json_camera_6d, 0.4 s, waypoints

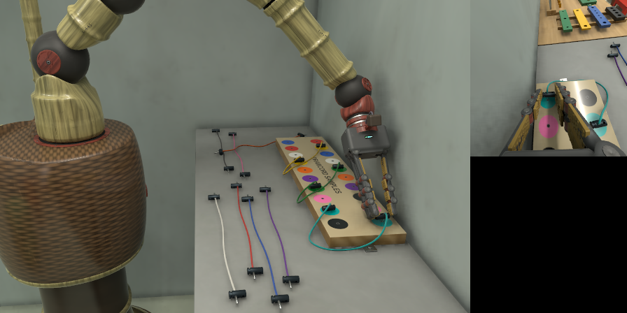R 307 106 844, 11 93 -36, -99 10 -5, 29. Base. Camera 475, 0 -93 -37
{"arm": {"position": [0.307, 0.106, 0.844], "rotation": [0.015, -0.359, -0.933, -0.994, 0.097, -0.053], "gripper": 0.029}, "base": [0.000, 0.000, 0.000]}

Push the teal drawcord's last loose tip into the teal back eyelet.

{"arm": {"position": [0.307, 0.108, 0.846], "rotation": [0.053, -0.031, -0.998, -0.994, 0.092, -0.055], "gripper": 0.027}, "base": [0.000, 0.000, 0.000]}
